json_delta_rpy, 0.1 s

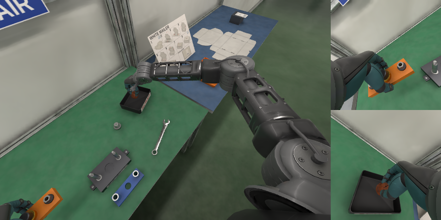R 671 -349 90, 1 0 -100, 100 0 1, 18, tips 15 28 124, 24 61 125, 6 61 125, -10 43 56. L 485 214 193, 3 0 -100, -100 -2 -3, 44, tips 16 -15 125, 25 -74 126, 7 -74 126, -10 -43 56. Base. Camera 204 -55 699, 35 -43 -83, -78 -63 0

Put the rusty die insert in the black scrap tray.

{"right": {"position": {"x": 2.1, "y": -2.6, "z": -3.6}, "grip": 0.04}, "left": {"grip": 0.31}}
